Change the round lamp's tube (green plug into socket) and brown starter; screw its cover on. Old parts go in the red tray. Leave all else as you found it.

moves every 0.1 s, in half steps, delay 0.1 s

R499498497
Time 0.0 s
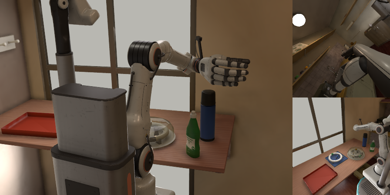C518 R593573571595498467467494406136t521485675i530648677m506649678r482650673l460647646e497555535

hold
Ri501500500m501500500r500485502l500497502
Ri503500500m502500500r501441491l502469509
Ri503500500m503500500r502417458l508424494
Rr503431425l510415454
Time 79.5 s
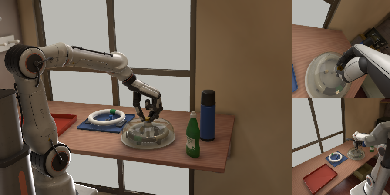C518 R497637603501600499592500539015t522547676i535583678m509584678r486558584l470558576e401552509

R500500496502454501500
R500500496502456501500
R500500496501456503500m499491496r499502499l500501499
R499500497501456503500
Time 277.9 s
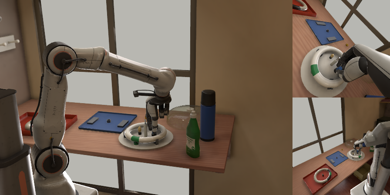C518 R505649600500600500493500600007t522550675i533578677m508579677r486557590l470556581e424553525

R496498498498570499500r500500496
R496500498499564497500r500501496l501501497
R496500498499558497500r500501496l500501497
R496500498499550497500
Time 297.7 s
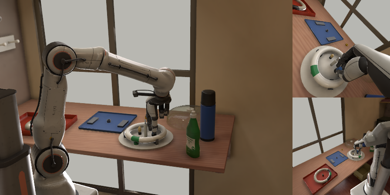C518 R505649600500600500496500600007t522549676i533577678m509579678r486558591l470556582e423552525

R496500498498570499500t501518494r500500496l501501496
R496500498501562498500r500500496
R496502498499556497500r500501496l501501497
R496502498499550497500r500501496l500501497
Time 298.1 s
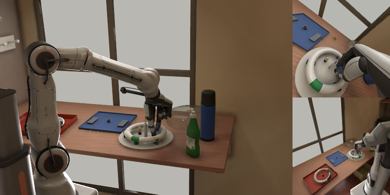C518 R505649600499600500542500591006t522550676i534577678m509579678r486558586l470557578e411551519

R496502498499544497500
R496502498499542497500r499501496l500501497
R496502498498540499500
R496502498498538499500r499501497l500501497
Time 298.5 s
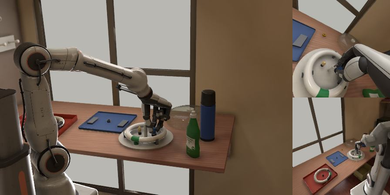C518 R504649600500600501569500573006t522550676i534577678m509579678r486559582l470559574e406551516

R496502498498538499500
R496502498498540499500t500517494r500502498l500501498
R497502497498540499500
R497502497498530499500
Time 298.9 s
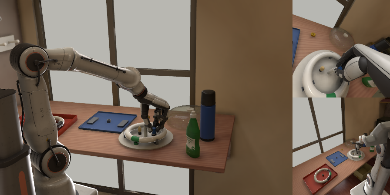C518 R504649600500600501587500550006t522551676i534577678m509579678r486560579l469560572e405551514

R496502498498516499500
hold
hold
R500498500500500500500
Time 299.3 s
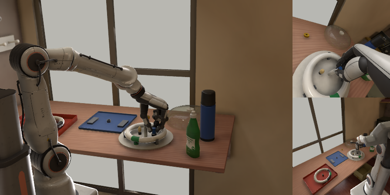C518 R504649600501600501590499544006t522550676i534577678m509579678r486560579l469560572e405551514

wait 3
R499500497t500515495i498493497m499490495
R497502497499498502500t500507498i499497499m500496498
Rt500499500i500501500m500501500
R499502497499496502500
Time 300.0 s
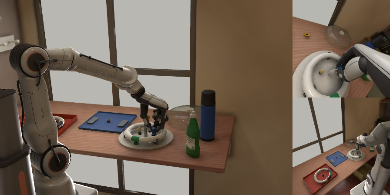C518 R504649600500600501590500544008t522550676i534578678m509580678r486560579l469560572e405551514

R499502497500484500500t500498500i500501500m500501500
R499502497500470500500t500498500i500501500m500502500
R499502497500462500500t500497500i500502500m500503500
R499502497501462503500t500499500
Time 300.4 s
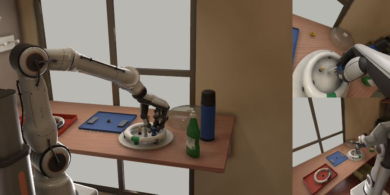C518 R504649600501600500580500560013t522547676i535581678m509582678r486560579l469560572e405551515

R499500497501460503500t500501500i499501499
R500498500502460501500t500502500r501500500l499500500
R500498500502460501500
R500498500502460501500i500499500
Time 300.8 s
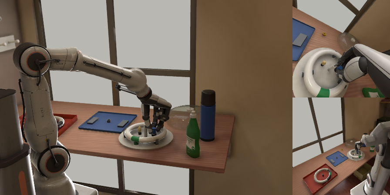C518 R504649600500600499559500581014t522548676i534582677m509584678r487560579l468560572e407551517

R500498500504456502500r499500500l501500500
R500498500504450502500
R502498501502442501500
R503498499501436503500
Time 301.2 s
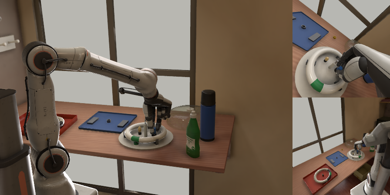C518 R504649600501600500524500597013t522548676i534581677m509584678r486560579l468560572e414551521

R503498499501428503500r500500501l501500501
R503498499501434503500
R500500500501462503500
hold
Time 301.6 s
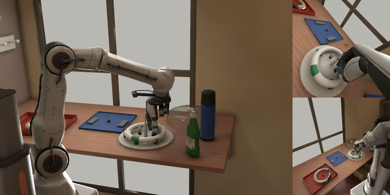C518 R505649600501600501481499598013t522548676i534581677m509584678r486560580l469560573e426553526

hold
hold
Rt499501500
Rt499499501m500498500r500497510l501496509
Ri500497501m500495500r500497513l501496512
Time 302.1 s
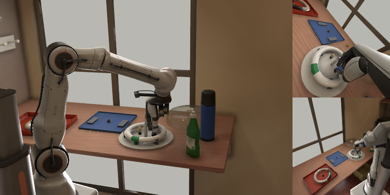C518 R505649600500600501481499598013t522548676i534581677m509584678r486560581l469560573e427553526

Rt500499500m500495500l501497510
R501498498500502500500i500495500m500495500
Rt500502499i500495499m500499499
Rt501508498i499496498m500497498r500500499l500500499
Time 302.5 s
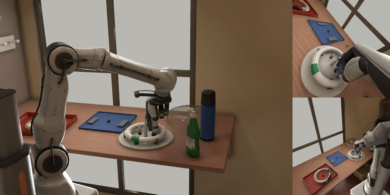C518 R505649600500600501482499598011t521547677i534579679m509580679r486557593l470555585e427553526

R499500497498504499500t501515496i498494497m500494496r500500496l501500496
R498500499498530499500t502521494i497491496m499490495
R498500499500560500500t501514496i498492497m499492496r500500496l501501496
R498500499500570500500t501514496r500500496l501501496
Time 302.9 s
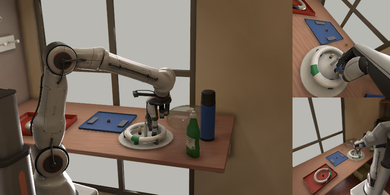C518 R505649600500600500497500600007t521550676i534578678m508579677r486557590l470555581e421552524

R498500499501564498500t502516495i498491497m500492497r500500496
R496500498499560497500t502518494i498490496m500491496r500501496l500501497
R496502498499552497500r500501496l500501497
R496502498499544497500r499501496l500501497
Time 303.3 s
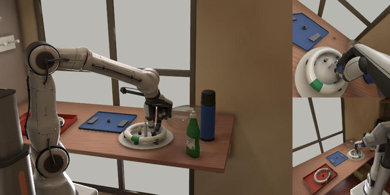C518 R505649600499600500544500590006t521551676i534578678m509579678r486558585l470557577e410551519

R496502498499542497500r499501496l500501497
R498502499498540499500
R498502499498540499500r500502498l500501498
R498502499498538499500
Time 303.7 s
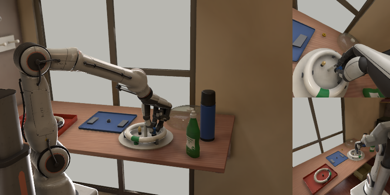C518 R505649600499600501570500572006t521551676i535578678m509579678r486559581l469558573e405551516

R498502499498538499500
R498502499498538499500r499502499l500501500
R498502499498536499500
R498502499498522499500
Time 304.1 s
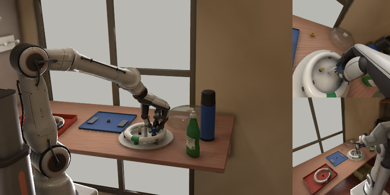C518 R504649600499600502587500549006t521551676i535578678m509579678r486561579l469560572e405551514

hold
R498502499498500499500
hold
hold
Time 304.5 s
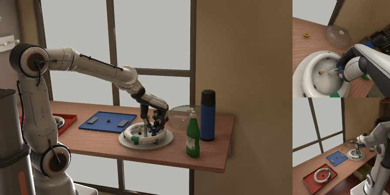C518 R504649600500600501590499544006t521551676i535577678m509579678r485561579l468560572e405551514

Rt502513496i498493498m500493497
Rt501505499i499498499m500498499
R499500497t500499500i500501500m500501500
R498500499499496502500t500499500i500501500m500501500
R498500499499482502500t500498500i500501500m500501500
R498500499500468500500t500498500i500502500m500502500
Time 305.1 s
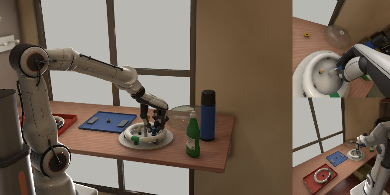C518 R504649600500600501589500546010t521549676i535580678m509581678r485561579l468560572e405551514

R498500499500462500500t500498500
R499500497502462501500t500500499
R501500498502462501500t500501500
R500500500502460501500m500501499
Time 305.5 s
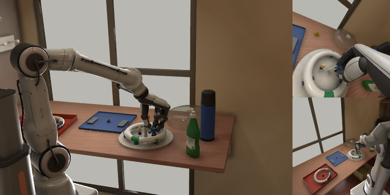C518 R504649600500600500573500569013t521548676i535582678m509583678r485561579l468560572e405551515

R500500500502460501500t500501500i500500499
R500498500502460501500r501500500l499500500
R500498500502456501500
R501498498502448501500m500499500
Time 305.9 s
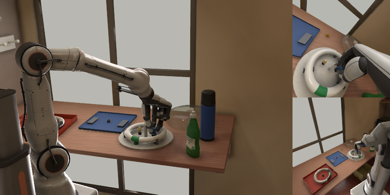C518 R504649600500600500549500587013t521549676i535582677m509584677r486561579l468560572e410551518

R501498498502442501500r499500500l501500500
R503498499501436503500
R503498499499428502500
R503500499499434502500
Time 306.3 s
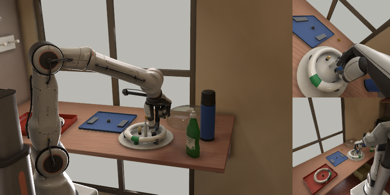C518 R504649600501600500505500600013t521549676i535582677m509583677r485561579l468560572e421552524

R501500498499462502500
hold
Rt499502500m500500501
hold
